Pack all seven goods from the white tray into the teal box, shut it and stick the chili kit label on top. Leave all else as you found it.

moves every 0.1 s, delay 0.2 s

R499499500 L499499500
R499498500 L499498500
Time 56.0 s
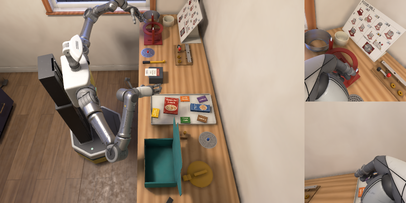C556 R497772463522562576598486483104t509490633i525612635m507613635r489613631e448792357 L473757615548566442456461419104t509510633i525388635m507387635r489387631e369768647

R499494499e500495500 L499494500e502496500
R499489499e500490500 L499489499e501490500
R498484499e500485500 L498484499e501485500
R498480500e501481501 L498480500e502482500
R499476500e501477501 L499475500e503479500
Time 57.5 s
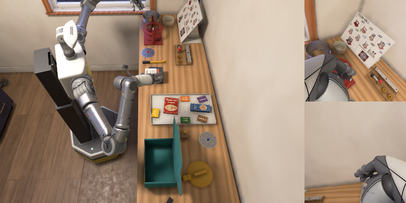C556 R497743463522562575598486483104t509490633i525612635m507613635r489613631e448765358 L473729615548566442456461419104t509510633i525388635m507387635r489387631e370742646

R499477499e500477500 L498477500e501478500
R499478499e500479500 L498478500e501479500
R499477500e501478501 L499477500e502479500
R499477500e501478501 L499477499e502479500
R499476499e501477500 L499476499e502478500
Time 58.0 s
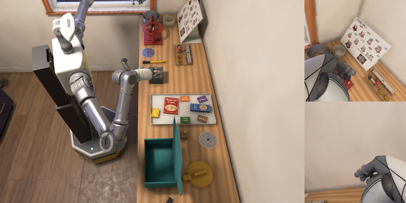C556 R497731463522562576598486483104t509490633i525612635m507613635r489613631e448752358 L473717615548566442456461419104t509510633i525388635m507387635r489387631e370730646

R498479499e501480500 L498479500e502481500
R498481499e501483501 L498482500e502483500
R499481500e501482501 L499481500e501482500
R499482500e500482500 L499481499e501482500
R499485500e500485500 L498484499e500484500
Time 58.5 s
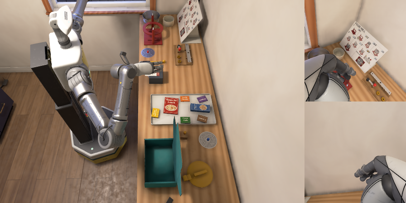C556 R497720463522562576598486483104t509490633i525612635m507613635r489613631e448741358 L473706615548566442456461419104t509510633i525388635m507387635r489387631e370719646

R498489499e500490500 L498490499e500488501
L499495500
hold
hold
hold
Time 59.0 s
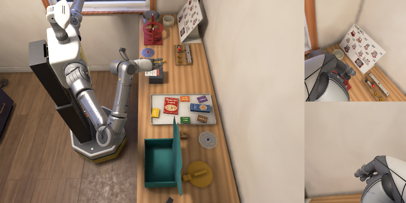C556 R497714463522562575598486483104t509490633i525612635m507613635r489613631e447735357 L473700615548566442456461419104t509510633i525388635m507387635r489387631e369711647

hold
hold
B501499495
R499499500 B503498486
B505496475
B508495464
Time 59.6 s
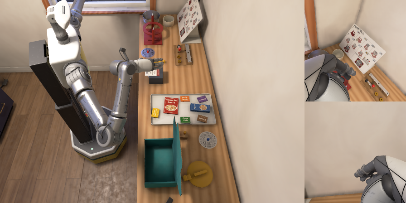C556 R496714463522562575597486483104t509490633i525612635m507613635r489613631e447735357 L474700614548566442456461419104t509510633i525388635m507387635r489387631e370711646

B510493454
B512491445
B513490437
B514489431
B515488426
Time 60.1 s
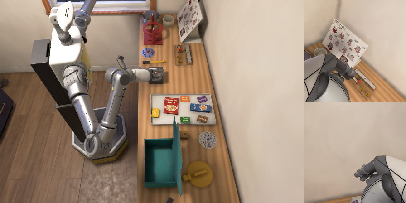C556 R497714442533562571594486469104t509490633i525612635m507613635r489613631e432735344 L496700595539566435445461427104t509510633i525388635m507387635r489387631e398711641

B516487422
B516487420
B516487420
B516487421
B515488424
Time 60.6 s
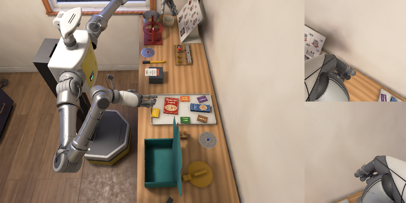C556 R488714401551562560582486444104t509490633i525612635m507613635r489613631e399735325 L530700548520566427427461445104t509510633i525388635m507387635r489387631e448711620

B514489429
B514490435
B513491442
B510492451
B508493460
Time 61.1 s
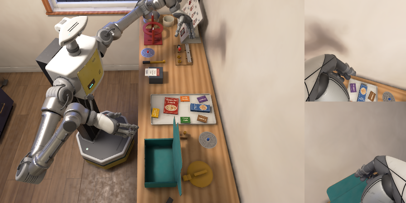C556 R468714365566562544563486424104t509490633i525612635m507613635r489613631e362735316 L548700495499566425414461467104t509510633i525388635m507387635r489387631e490711587

B506495470
B504498481
hold
hold
hold
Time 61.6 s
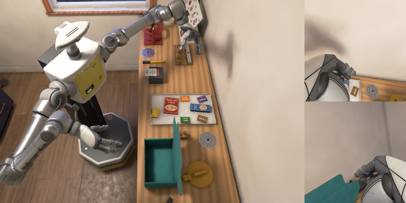C556 R455715349571562534553486416104t509490633i525612635m507613635r489613631e344735315 L552700467489566426410461478104t509510633i525388635m507387635r489387631e507711567

hold
hold
hold
hold
hold
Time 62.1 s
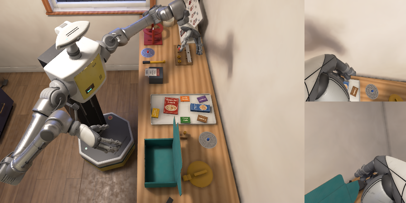C556 R455714349571562534552486416104t509490633i525612635m507613635r489613631e344735316 L553700468489566425410461479104t509510633i525388635m507387635r489387631e507711566

hold
Lt500501500i500498500
Lt499508497i500490495m500494497r500498499
Lt498519491i500481489m500487492r500489494
Lt497524486i500475481m500479485r500479486
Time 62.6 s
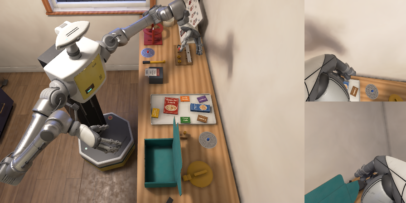C556 R455714349571562534552486416104t509490633i525612635m507613635r489613631e344735316 L552700468489566425410461479104t509510633i525387635m507387635r489387631e507711566

Lt498521485i500480483m500480484r500478484
Li500489489m500483485r500481484
Li500494493r500490490
Lm500495495r500494494
Lt500501499
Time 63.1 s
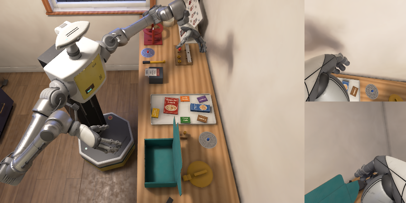C556 R455714349571562534552486416104t509490633i525612635m507613635r489613631e344735316 L552700468489566425410461479104t506536618i525360615m507363617r489362614e507711566

L498506500501501499500t500497502i500506506m500504504r500505505
L496516499503502498500t501493505i500510510m500508508r500510509
L494530498506503497500t501491509i500512511m500510510r500512511
L492543497508505496500t501488509i500511509m500511510r500511509
L491550496509506496500t501489506i500511508m500511509r500511508
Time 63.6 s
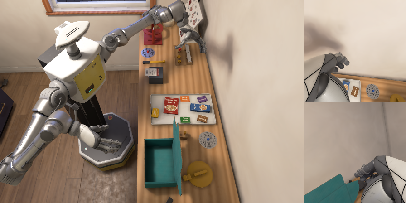C556 R455714349571562534552486416104t509490633i525612635m507613635r489613631e344735316 L552703467489567427410463479104t506536617i525363617m507361616r489362614e506712567

L491552496510506496500t501489505i500511508m500511508r500511508
L491553496510507495500t501492503i500511507m500511507r500511507
L491552496510507495500i500506504m500506504r500505503
L491552497510506495500t500498500i500504502m500505503r500504502
L491552496510506495500t500497501
